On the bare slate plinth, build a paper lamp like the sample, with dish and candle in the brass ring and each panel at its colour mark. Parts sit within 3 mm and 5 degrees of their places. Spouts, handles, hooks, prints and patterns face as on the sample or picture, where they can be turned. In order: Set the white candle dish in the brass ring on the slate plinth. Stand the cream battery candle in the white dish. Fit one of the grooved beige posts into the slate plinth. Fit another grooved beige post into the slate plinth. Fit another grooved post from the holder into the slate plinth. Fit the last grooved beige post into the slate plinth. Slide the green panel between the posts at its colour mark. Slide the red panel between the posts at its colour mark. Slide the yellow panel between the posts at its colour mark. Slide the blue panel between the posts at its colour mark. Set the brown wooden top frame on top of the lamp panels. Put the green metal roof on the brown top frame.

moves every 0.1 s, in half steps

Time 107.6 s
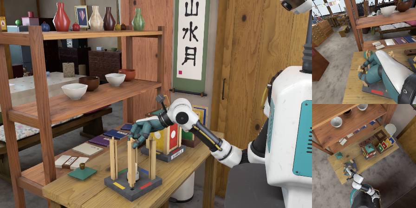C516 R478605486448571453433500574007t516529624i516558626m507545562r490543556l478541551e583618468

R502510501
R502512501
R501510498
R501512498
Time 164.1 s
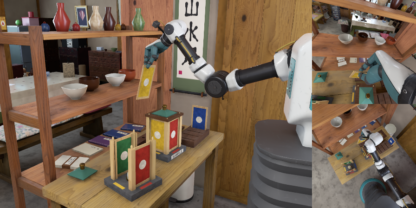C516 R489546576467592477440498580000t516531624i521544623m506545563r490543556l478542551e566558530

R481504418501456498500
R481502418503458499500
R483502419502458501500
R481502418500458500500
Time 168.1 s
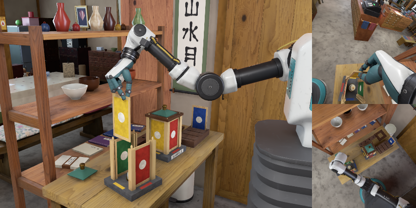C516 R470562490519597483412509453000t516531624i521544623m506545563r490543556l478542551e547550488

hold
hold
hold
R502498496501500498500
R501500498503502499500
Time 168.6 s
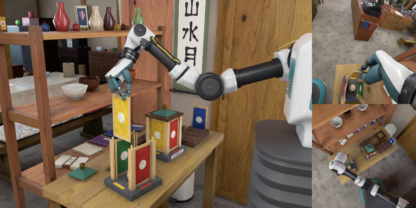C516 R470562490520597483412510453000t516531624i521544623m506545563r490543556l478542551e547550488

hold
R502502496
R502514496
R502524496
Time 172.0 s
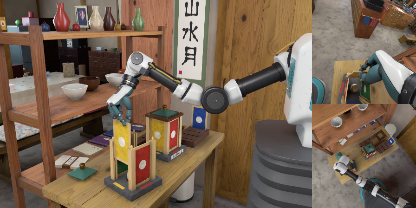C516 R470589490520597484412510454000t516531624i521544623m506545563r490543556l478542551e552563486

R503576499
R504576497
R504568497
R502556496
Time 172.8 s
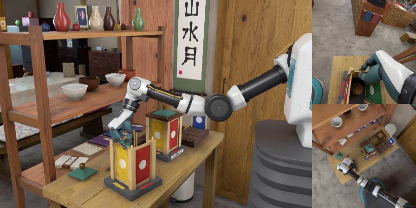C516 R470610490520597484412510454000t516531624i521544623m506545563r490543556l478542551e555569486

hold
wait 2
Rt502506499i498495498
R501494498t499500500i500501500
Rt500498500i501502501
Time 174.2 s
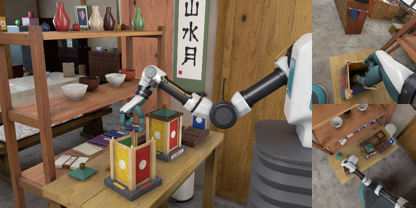C516 R479598503514596476403508478026t515518624i516575626m506543574r490541563l478539558e562577490

R551490571494540499500t500501500r500500502l501500502
R550490568496540500500r500500502
R551490566496540500500r500499501
R552490567496540500500
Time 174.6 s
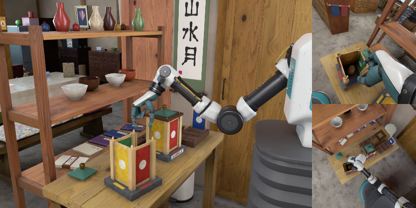C516 R489597517506595470400508505026t515519624i516575626m506544574r490540566l479539559e570585497

R551490569495540502500
R551490569496540503500
R551490569496540503500
R551490569496540503500
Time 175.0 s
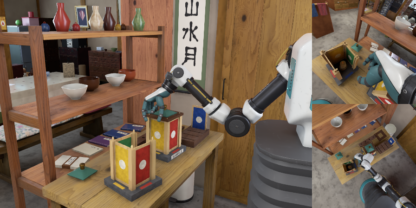C516 R498596531496594467405507532026t515519624i516575626m506544574r490540566l479539559e581590507

R551490569495540502500
R552490567496540503500
R552490567496540503500
R552490567496540503500
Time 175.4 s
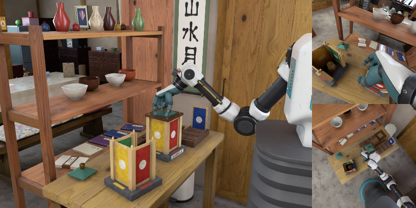C516 R508594545485593467417506556026t515519624i516575626m506544574r490540566l479539559e594593517

R552490567498540504500
R551490569498540504500
R551492569497540505500
R552494571497542505500
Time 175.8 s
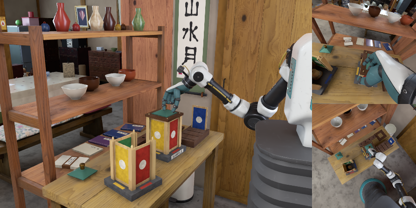C516 R516593558475592470433506574026t515519624i516575626m506544574r490540566l479539559e608591528

R552496571497542505500
R553498574500542504500
R555500575500540504500
R554502577500540504500
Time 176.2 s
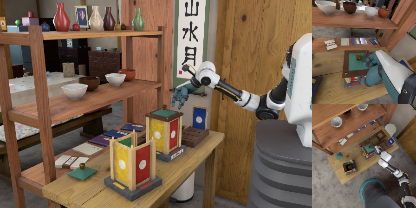C516 R527593575463591479459504591026t515519624i516575626m506544574r490540566l479539559e623586539

R554504577500540504500
R555508579502540505500
R554510581502540505500
R555512584502542505500
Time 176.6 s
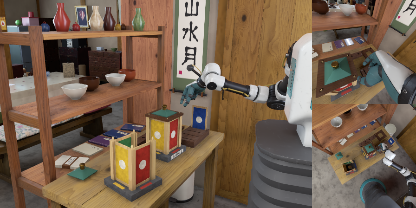C516 R538596592456589491485503599026t515519624i516575626m506544574r490540566l479539559e637575548

R555512584500542504500
R556514587502542505500
R555516588502540505500
R557518589503540504500
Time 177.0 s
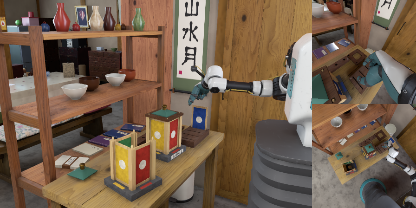C516 R549599610452588504513502599026t515519624i516575626m506544574r490540566l479539559e644566552

R557516589503542504500
R556514587505542504500
R555516586505540503500
R555516586505540503500
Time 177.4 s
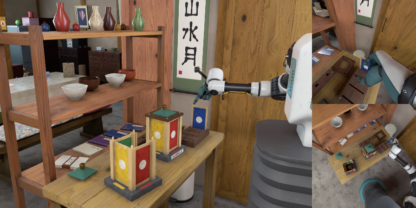C516 R560603629453586519539501592026t515519624i516575626m506544574r490540566l479539559e643566553

R552516582504540502500
R543512572504534502500
R534510554504526502500
R523506535504518502500
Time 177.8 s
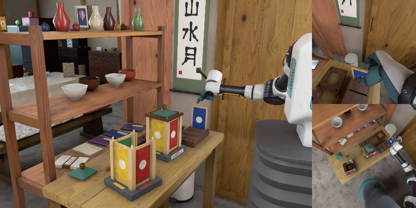C516 R568606643457585530558500582026t515519624i516575626m506544574r490540566l479539559e635571551

R515502520502512501500
hold
hold
hold
R501496498
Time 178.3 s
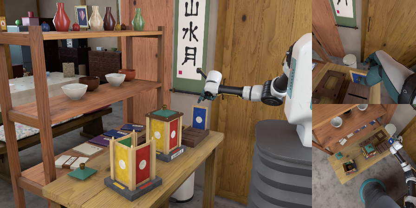C516 R569606645458585532561500580026t515519624i516575626m506544574r490540566l479539559e632571551

hold
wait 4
R499494497
hold
hold
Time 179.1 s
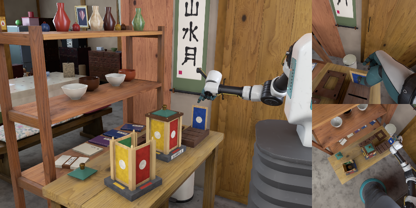C516 R569606645458585532561500580026t515519624i516575626m506544574r490540566l479539559e632571551

hold
R491512505t500505500i499494500
R484530510500502500500
R478542514i500494500
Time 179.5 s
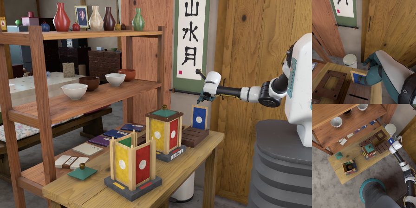C516 R569607646458585532561500580023t515521624i515573626m506544574r490540566l479539559e628574550

R476540513t500504500i500493500
R482530509t500504500i500493500
R489518504t500504500i500493500
R497506501t500504500i501493500
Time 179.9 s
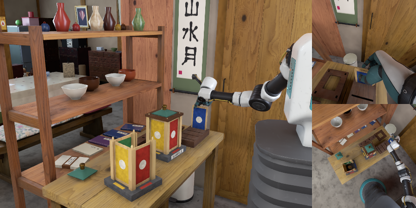C516 R564616649458585532561500579012t515526624i515564626m506544574r490540566l479539559e618576548

Rt500504500i501493500
Rt500505500i501493500
Rt500505500i501493500
Rt500505500i501493499
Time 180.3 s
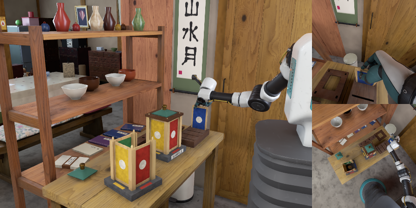C516 R564616649458585532561500579004t515531624i516556626m506544574r490540566l479539559e618576547

Rt500505500
Rt500505500
Rt500505500
Rt500503499i500496499
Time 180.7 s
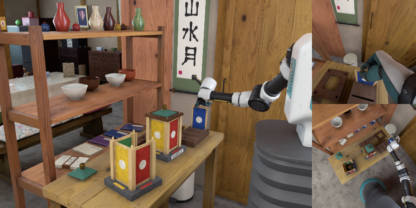C516 R564616649458585533561500579000t515535625i517552626m506544574r490540566l479539559e618576547

Rt500507497i501491497m500500498r500501498l500500498
Rt501510496i502487495m500500497r500500497
Rm500500497l501500497
Rt501512497i502489496m500500497r500500497
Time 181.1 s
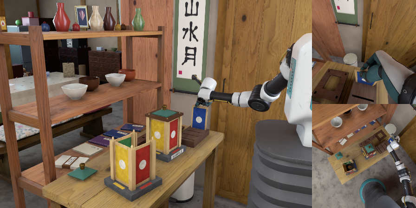C516 R564616649458585533561500579000t515536624i517550625m506544571r490540563l479539557e618576547

Rm500500497r500500497l501501497
Rm500500497
Rt501511496m500500497r500500497l500500498
Rm500500497l500500498
hold
R502492496t501512496m500500497r500501498l500501498
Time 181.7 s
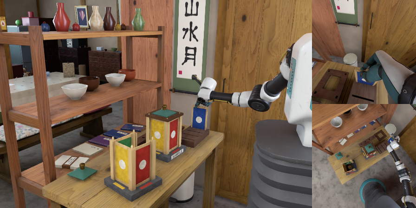C516 R564616649458585532561500579000t515536624i517549625m506544566r491540559l479540553e618576547

R500474496
R500450496
R494422490499498497500m500501498r499501498l500501499
R487404481497496496500
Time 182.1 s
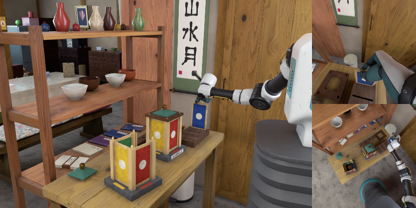C516 R564609648459585532561500579000t515536624i517549625m506544564r490541557l479541552e620574549

R471398464496490494500
R458402449494486490500
R449408440493484488500t502512496r500502499
R444412436491484487500
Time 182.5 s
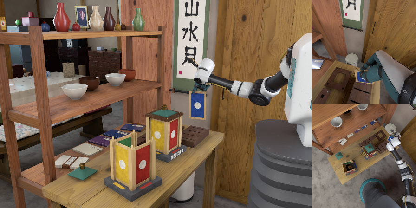C516 R557590640461588526555499584000t515536624i517549625m506545562r490542556l478541551e618571552

R442416435493484488500
R442418435493484488500
R441420432494484488500
R441422428496488489500
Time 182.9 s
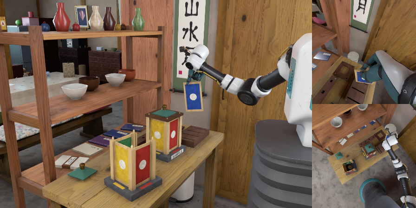C516 R546575627467593518545499589000t515536624i517549625m506545562r490543556l478541551e605570550

R439428424497492492500
R439432423498494495500
R438438420501498498500
R437440417502502501500
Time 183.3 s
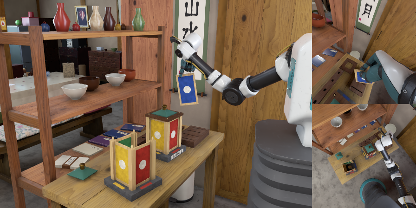C516 R535563614470594515541498591000t515536624i517549625m506545562r490543556l478541551e586568542

R437446415502506505500
R435450414504508506500
R434456411506510510500
R435462409508512511500
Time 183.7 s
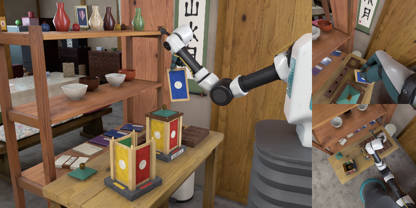C516 R520552596467592520546498589000t515536624i517549625m506545562r490543556l478541551e570565529

R435464407509514513500
R433468408509516513500
R433480408509516513500
R436498412509516513500
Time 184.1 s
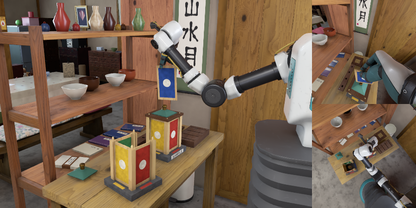C516 R507547578462588529555496583000t515536624i517549625m506545562r490543556l478541551e558563513

R451520430506512510500
R469536454506508507500
R488536479
R496528489
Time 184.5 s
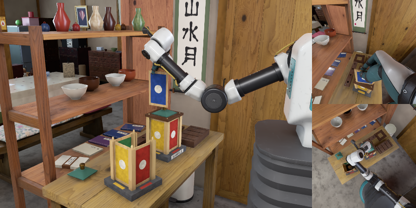C516 R499553569459584535561496580000t515536624i517549625m506545562r490543556l478541551e556566502

R502510496
hold
hold
Rt503512496
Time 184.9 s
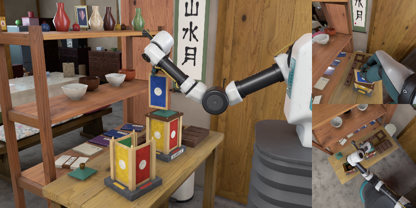C516 R499554569459584535560496580000t515536624i517549625m506545562r490543556l478541551e557567502

hold
B500502499
B501510496
B503521492
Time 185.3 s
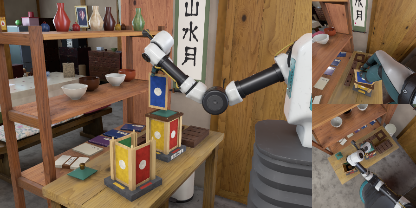C516 R500555569459584535561497579000t515536624i517549625m506545562r490543556l478541551e556567501

B505532488
R494494484 B506542485
B507551482
B508559479
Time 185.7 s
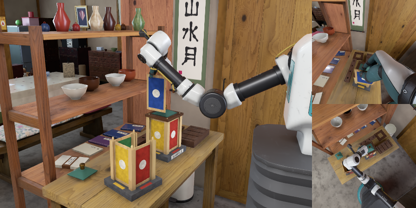C516 R497554557461584537564496577000t515536624i517549625m506545562r490543556l478541551e551567488

B509565476
B510568475
B511569475
B511570474
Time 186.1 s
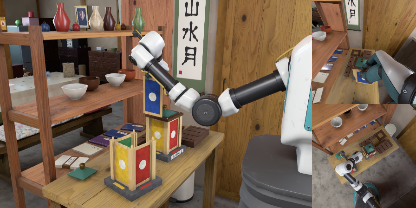C516 R493554541463584539569496572000t515536624i517549625m506545562r490543556l478541551e542567468

B510568475
B509565476
B509559479
B508552481
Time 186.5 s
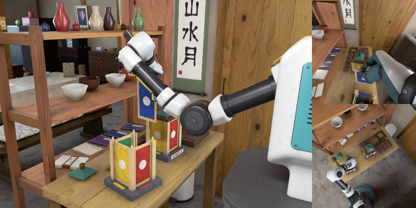C516 R487554525466584542574496567000t515536624i517549625m506545562r490543556l478541551e532567449

B506543484
B504534487
B503523491
B501511496
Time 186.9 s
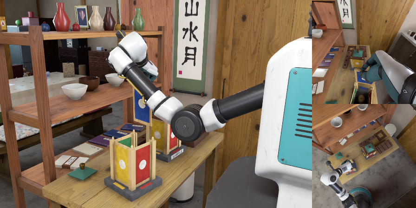C516 R483554516468584543576496564000t515536624i517549625m506545562r490543556l478541551e525567439

hold
hold
hold
hold
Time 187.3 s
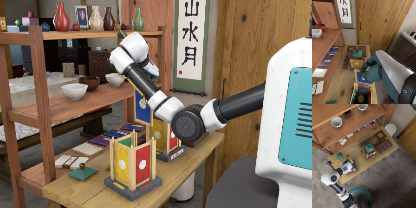C516 R484555517468584543577496564000t515536624i517549625m506545562r490543556l478541551e525567439

hold
hold
hold
hold
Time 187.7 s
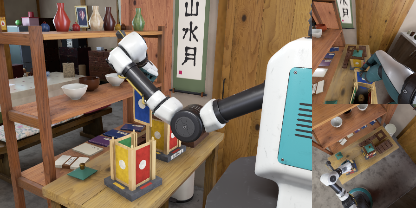C516 R483554516468584543576496564000t515536624i517549625m506545562r490543556l478541551e525567438

hold
hold
R505502503496504503500
R507510508492508503500
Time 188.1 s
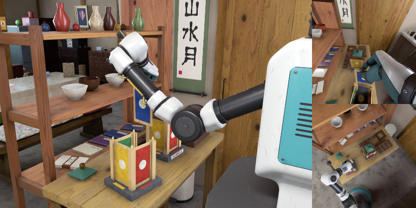C516 R484555516468585543577497564000t515536624i517549625m506545562r490543556l478541551e525567439

R508522511492508503500
R506532505
R504530500
R502518496
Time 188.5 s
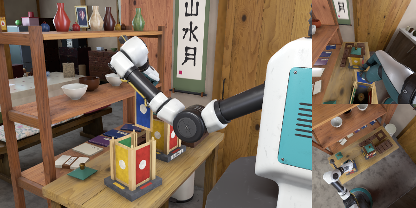C516 R485561518468586541579500561000t515536624i517549625m506545562r490543556l478541551e527568440

R502506496
hold
hold
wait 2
R497502496
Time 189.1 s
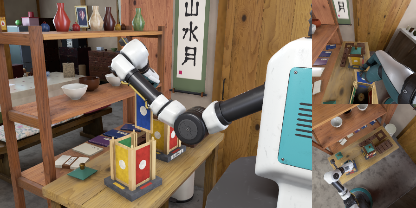C516 R485562518468586541579500561000t515536624i517549625m506545562r490543556l478541551e527569440

R497506496497502501500
R498506495
R500504496500500500500
R500514496
